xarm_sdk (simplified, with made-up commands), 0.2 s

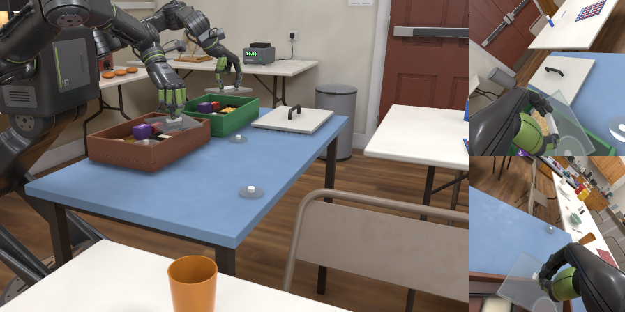R 452 -81 133, 0 -2 -100, 82 -58 2, 0, tips 15 41 123, 22 50 123, 6 56 126, -10 42 56, -22 42 51. L 522 230 159, 1 -1 -100, -65 -76 1, 38, tips 15 -19 124, 25 -72 126, 7 -73 125, -10 -42 56, -22 -41 51. Base. Camera 888 -1142 417, -23 91 -34, 97 24 -1
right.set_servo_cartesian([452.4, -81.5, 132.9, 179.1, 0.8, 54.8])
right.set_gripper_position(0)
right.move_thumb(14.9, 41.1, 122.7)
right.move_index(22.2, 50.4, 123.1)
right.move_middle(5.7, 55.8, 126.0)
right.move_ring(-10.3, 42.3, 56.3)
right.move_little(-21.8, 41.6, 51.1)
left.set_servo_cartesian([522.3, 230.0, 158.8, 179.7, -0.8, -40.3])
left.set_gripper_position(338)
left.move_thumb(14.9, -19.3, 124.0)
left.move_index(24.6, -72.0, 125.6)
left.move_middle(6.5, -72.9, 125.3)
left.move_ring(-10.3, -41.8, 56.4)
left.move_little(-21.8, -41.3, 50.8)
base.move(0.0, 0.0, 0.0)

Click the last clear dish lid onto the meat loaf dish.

right.set_servo_cartesian([427.4, -25.1, 124.8, 179.7, 0.8, 68.0])
right.move_thumb(17.0, 53.9, 117.7)
right.move_index(21.7, 47.4, 121.7)
right.move_middle(5.2, 46.1, 120.8)
right.move_ring(-10.5, 42.5, 56.1)
right.move_little(-21.4, 41.5, 51.1)
left.set_servo_cartesian([508.3, 291.4, 142.4, 179.6, -0.4, -25.6])
left.set_gripper_position(209)
left.move_thumb(16.6, -39.4, 119.4)
left.move_index(22.2, -62.3, 123.1)
left.move_middle(6.2, -63.1, 122.8)
left.move_ring(-10.4, -42.9, 55.8)
left.move_little(-21.3, -40.9, 51.6)
base.move(0.1, 0.0, 0.0)
